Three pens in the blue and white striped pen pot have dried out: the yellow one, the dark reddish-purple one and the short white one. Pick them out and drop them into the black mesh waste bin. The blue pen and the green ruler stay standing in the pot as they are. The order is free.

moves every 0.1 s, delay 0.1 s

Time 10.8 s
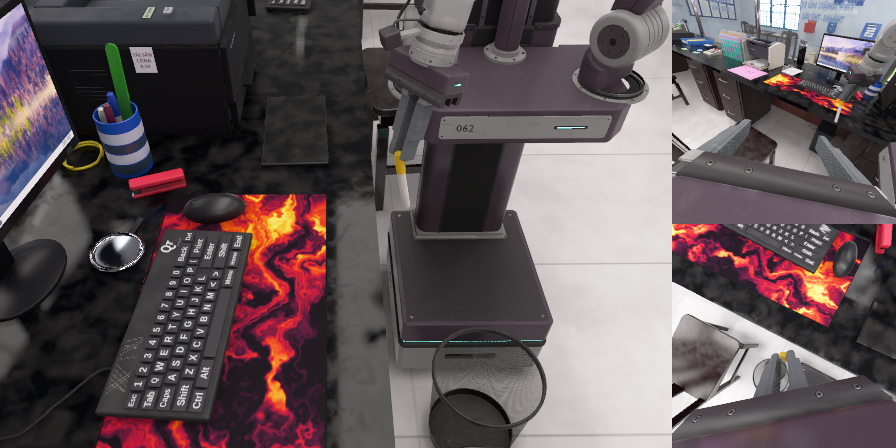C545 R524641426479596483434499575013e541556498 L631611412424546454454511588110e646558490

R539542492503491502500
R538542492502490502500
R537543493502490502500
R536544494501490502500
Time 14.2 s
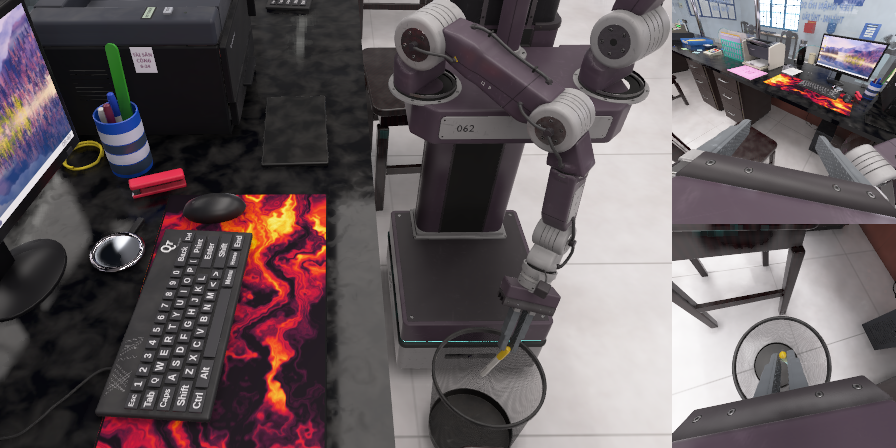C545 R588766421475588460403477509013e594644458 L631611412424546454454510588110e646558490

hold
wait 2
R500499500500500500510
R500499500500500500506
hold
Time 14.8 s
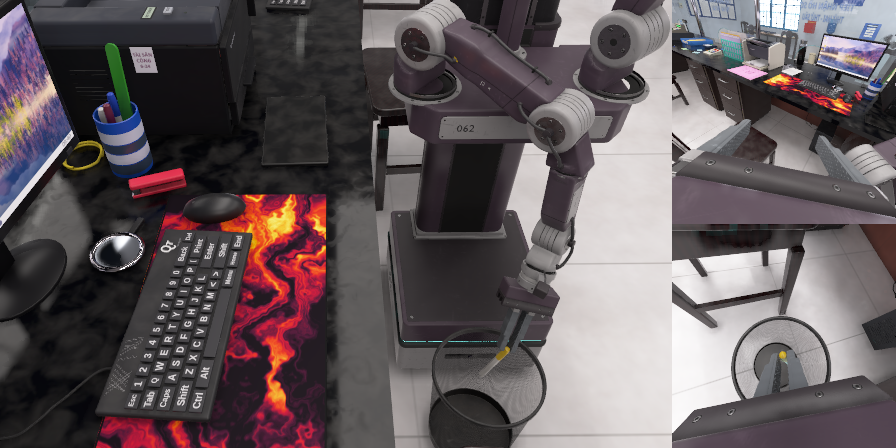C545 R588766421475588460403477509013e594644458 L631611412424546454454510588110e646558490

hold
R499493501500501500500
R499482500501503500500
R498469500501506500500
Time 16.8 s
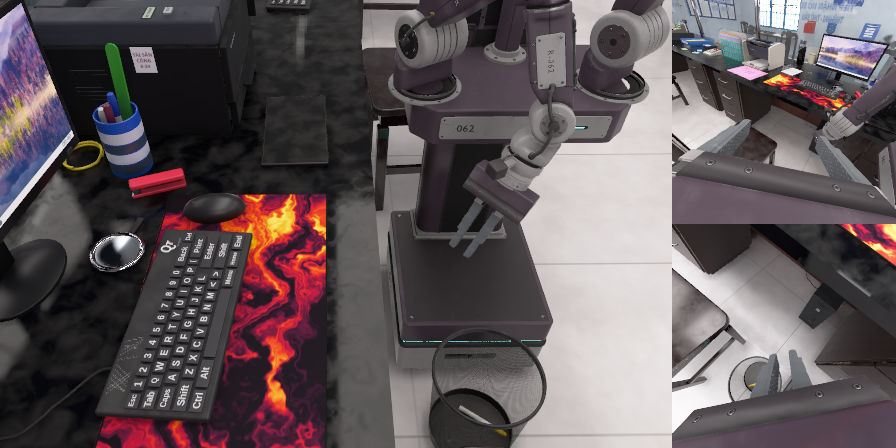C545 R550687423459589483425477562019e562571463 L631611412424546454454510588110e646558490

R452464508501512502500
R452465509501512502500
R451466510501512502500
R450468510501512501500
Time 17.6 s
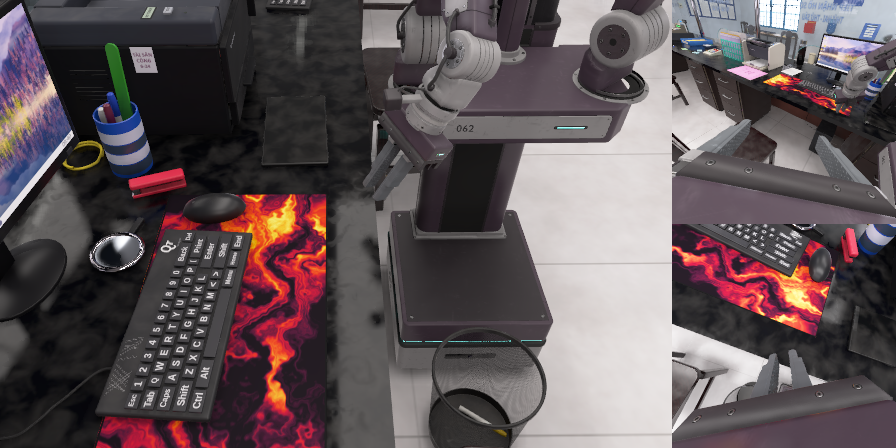C545 R507657431455589501451475584019e539559482 L631611412424546454454510588110e646558490

R448473512499511501500
R448474513499510502500
R447475513498510503500
R447476514497510503500
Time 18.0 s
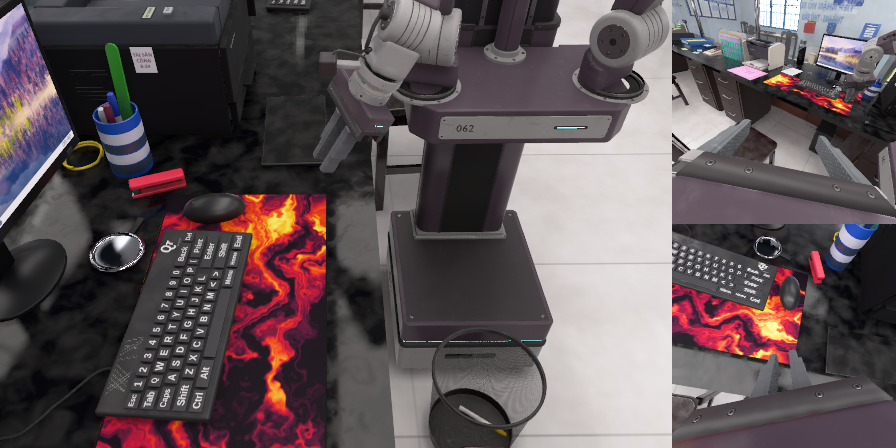C545 R486646435456589505464477590019e534558486 L631611412424546454454511588110e646558490

R447478515497509503500
R446479516496508504500
R445480516496508504500
R445481517495508505500
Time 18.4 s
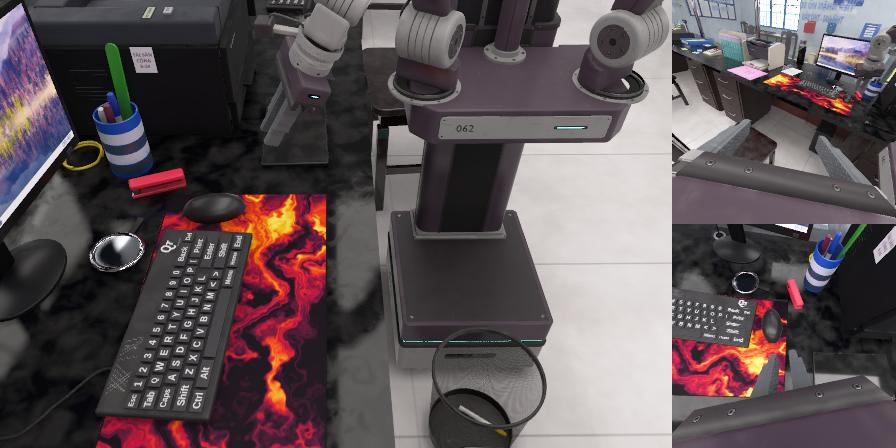C545 R464638441454589506477481595019e529558487 L631611412424546454454511588110e646558490

R445483518495507506500
R444484519495507507500
R444485519494506507500
R444487519494506508500
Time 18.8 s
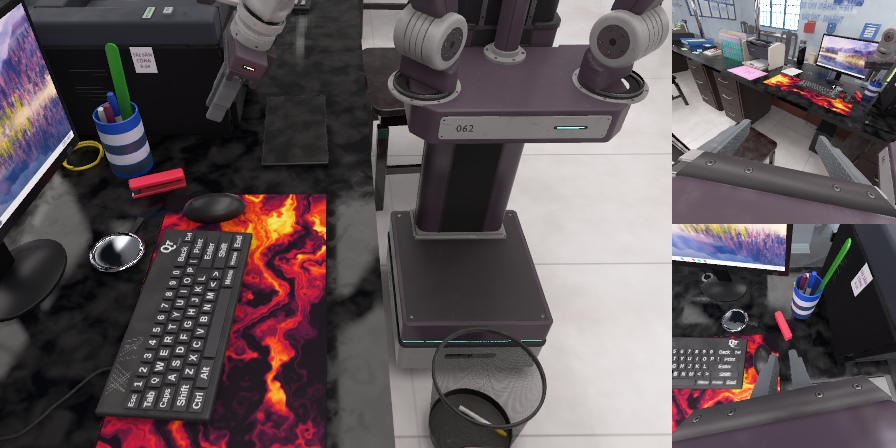C545 R444632448450586505486486598019e523560487 L631611412424546454454511588110e646558490

R444488520493506509500
R445491519494505509500
R446495517494504509500
R448501513496503507500
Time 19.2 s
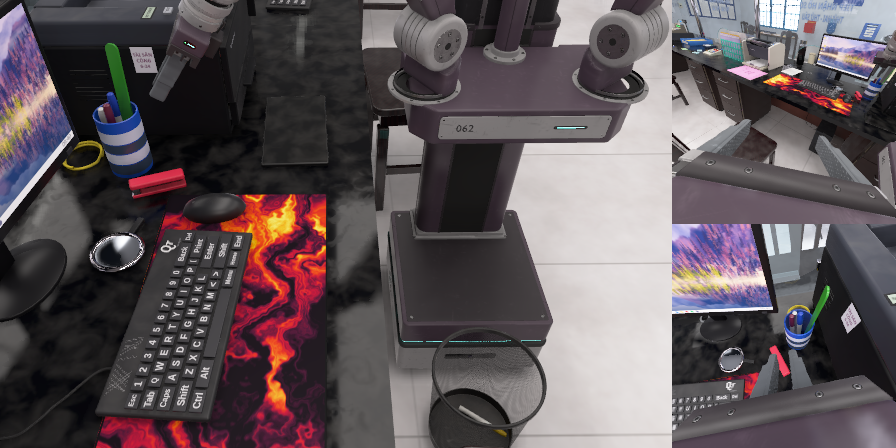C545 R421627455442581501495495600019e514563487 L631611412424546454454511588110e646558490

R452507508497502505500
R459510504
R469509501
R480506501500500502500
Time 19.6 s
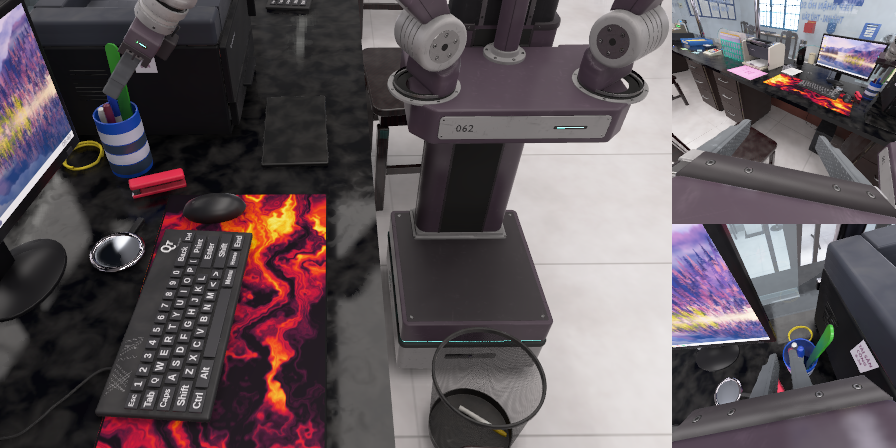C545 R401630459437578499499500600019e501570485 L631611412424546454454511588110e646558490

hold
hold
hold
R500499500
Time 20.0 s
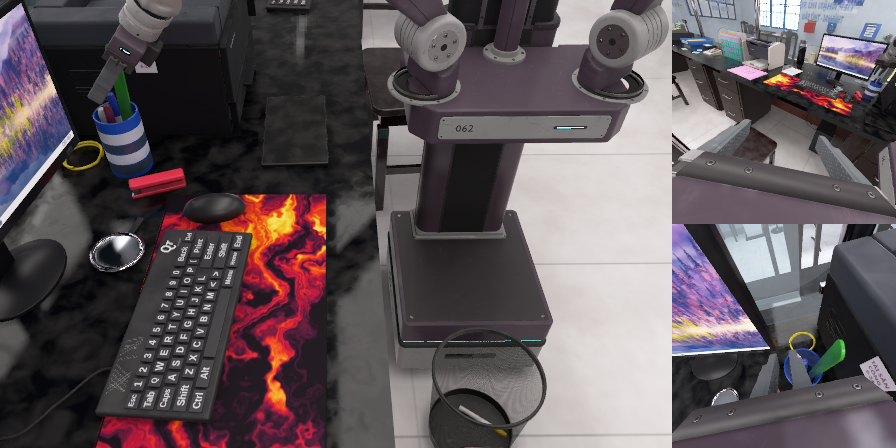C545 R396632459436577499499500600019e498573484 L631611412424546454454511588110e646558490

hold
R501500500
R501504500
R501509500
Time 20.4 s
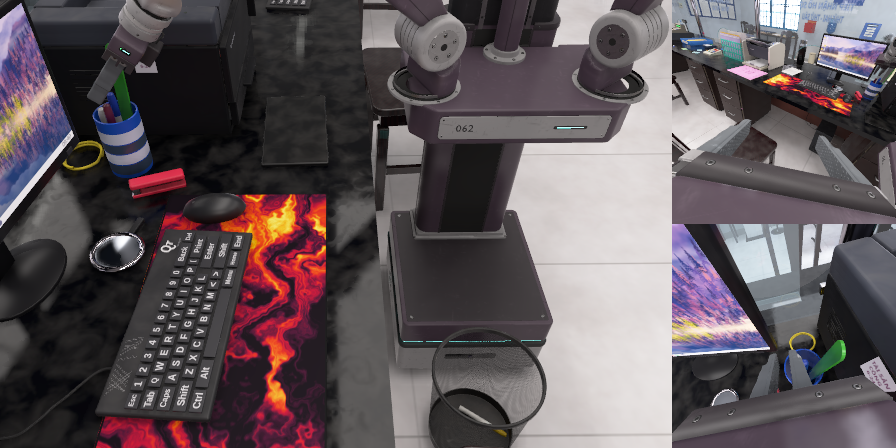C545 R396632459436577499499500600019e497573484 L631611412424546454454511588110e646558490

R501510501
R500507501
R500503503
R501500505
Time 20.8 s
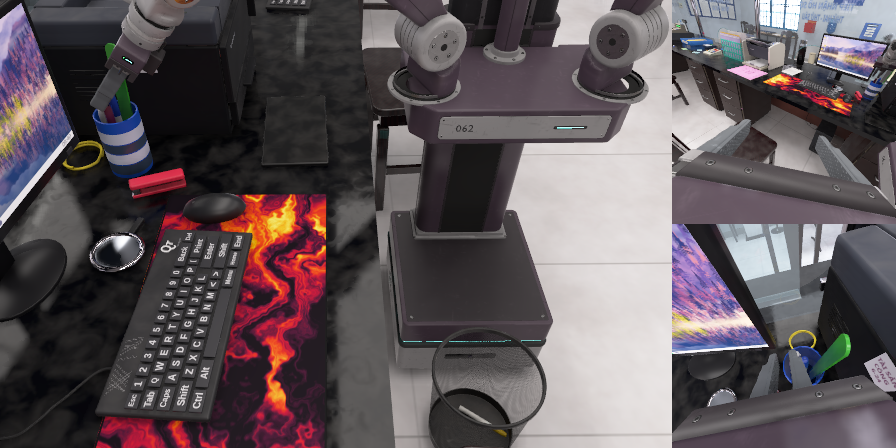C545 R396636459436577499499500600019e497574484 L631611412424546454454511588110e646558490

R501498506
R501499506
R501500504
R501501502
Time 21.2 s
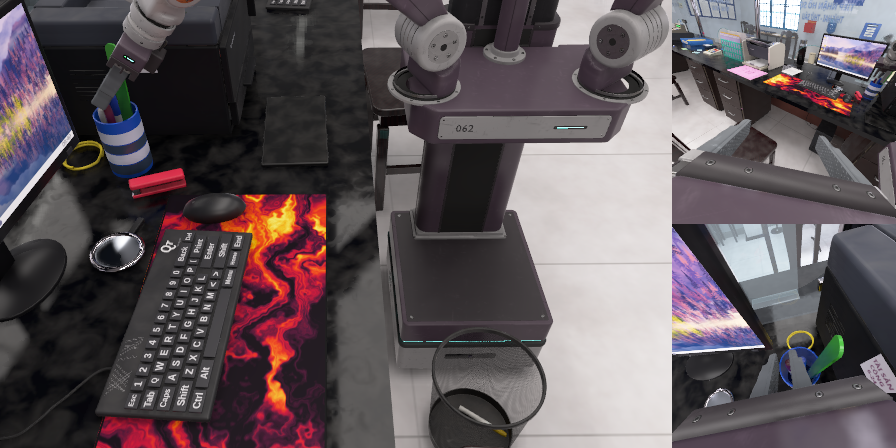C545 R395636461436577499499500600019e497573485 L631611412424546454454511588110e646558490

R501505501
R501509500
R501510500
R501508500500499501500
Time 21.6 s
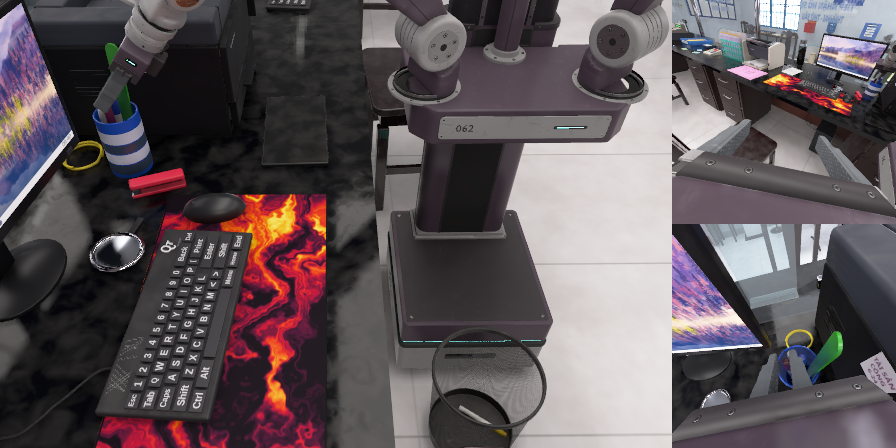C545 R396639462436577499499500600019e497573485 L631611412424546454454511588110e646558490

R500504500
hold
R501499501
R501499501500500500495
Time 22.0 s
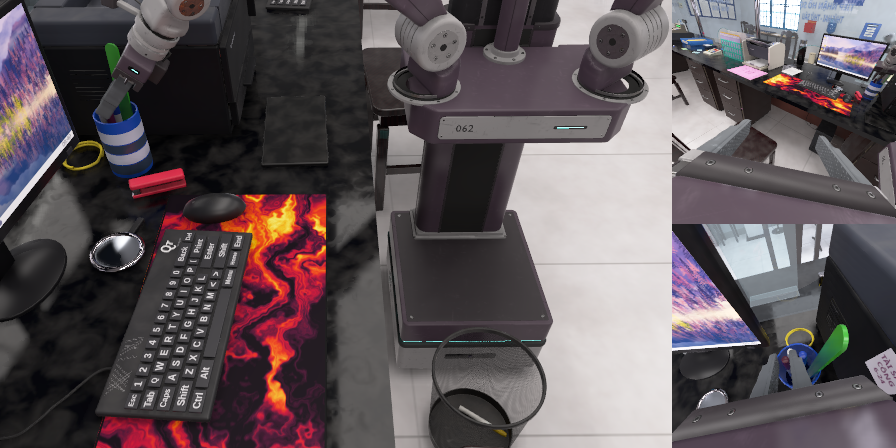C545 R395641461435576499498500600019e497573485 L631611412424546454454511588110e646558490

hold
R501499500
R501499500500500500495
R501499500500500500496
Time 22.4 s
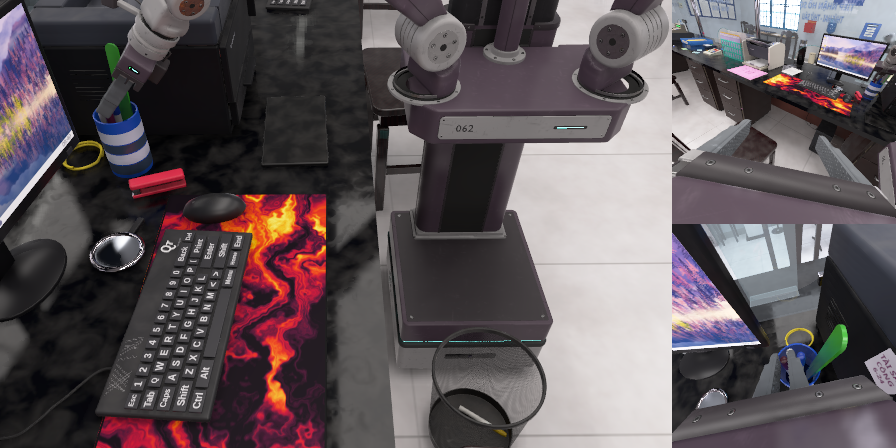C545 R395641462435576499498500600014e497573485 L631611412424546454454511588110e646558490

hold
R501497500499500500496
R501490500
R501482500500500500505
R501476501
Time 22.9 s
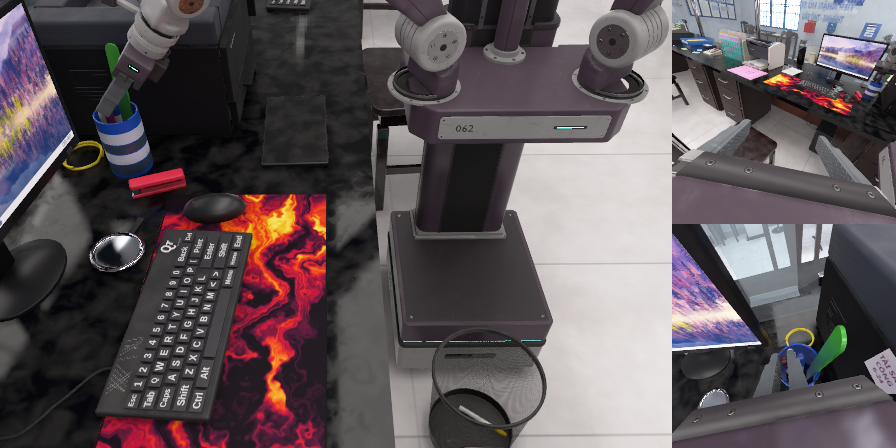C545 R396640461436576498498500600013e497573486 L631611412424546454454511588110e646558490

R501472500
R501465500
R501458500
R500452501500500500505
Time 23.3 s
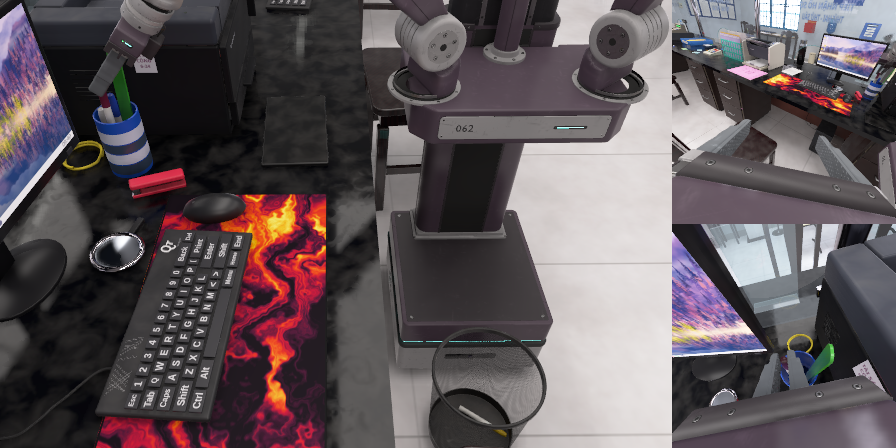C545 R396626461436576499498500600014e499572486 L631611412424546454454511588110e646558490

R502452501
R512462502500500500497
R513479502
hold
